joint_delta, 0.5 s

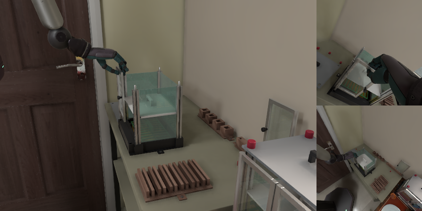R joints -25 37 -18 129 1 -44 14, 538 73 253, 38 5 -92, 92 2 38, 0, tips 18 57 117, 21 70 126, 3 69 125, -12 73 122, -28 89 109. Torso joints 838. Base. Camera 397 -945 506, 27 90 -35, 96 -29 -1

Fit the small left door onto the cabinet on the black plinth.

R502522504497504482503500t501516490i500489498m500497499r500500500l500500500 B500500500
